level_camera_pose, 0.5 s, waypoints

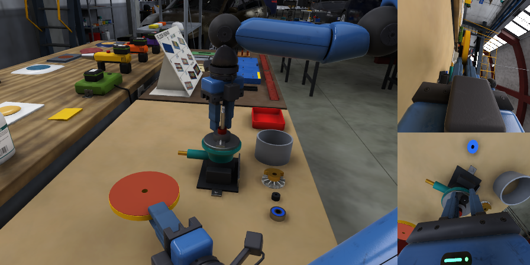R 61 295 643, 0 100 0, 85 0 53, 28. L -60 321 342, -51 0 86, 0 -100 0, 10. Base. Camera 416, 1 44 90, 100 -1 0
R515574411500600500585500553028 L485580335449500586500400500010 B500500500

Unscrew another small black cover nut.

R518574411500600500594500465024 L485580336449500586500400500000
